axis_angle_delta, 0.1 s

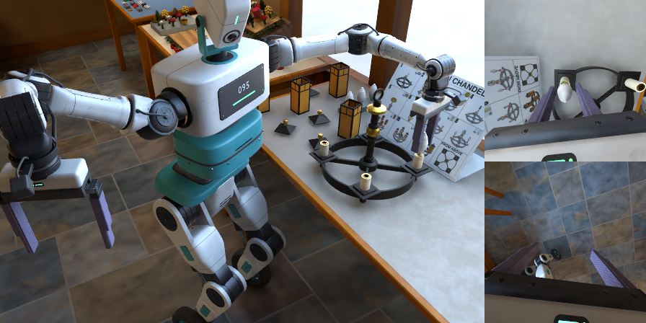R 234 -619 1144, 0 0 -100, -77 -64 0, 128. L 553 365 922, 0 0 -100, -26 -97 0, 51. Base. Camera 836 -841 1701, -52 62 -59, 79 62 -5

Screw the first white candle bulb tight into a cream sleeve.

right position: 0.0 0.0 0.1
left position: 0.0 0.0 0.1; rotation: 0.00 -0.02 1.00 24.0
base: 0.0 0.0 0.0
